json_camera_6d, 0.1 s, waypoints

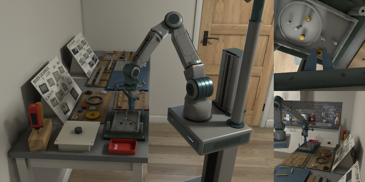R -30 96 1511, 0 90 44, -42 -40 82, 12. Base. Camera 842, 1 -90 -44
{"arm": {"position": [-0.030, 0.096, 1.511], "rotation": [-0.909, 0.182, -0.375, -0.417, -0.401, 0.816], "gripper": 0.012}, "base": [0.000, 0.000, 0.000]}

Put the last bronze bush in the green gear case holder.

{"arm": {"position": [-0.060, 0.131, 1.439], "rotation": [-0.837, 0.238, -0.493, -0.548, -0.366, 0.753], "gripper": 0.000}, "base": [0.000, 0.000, 0.000]}
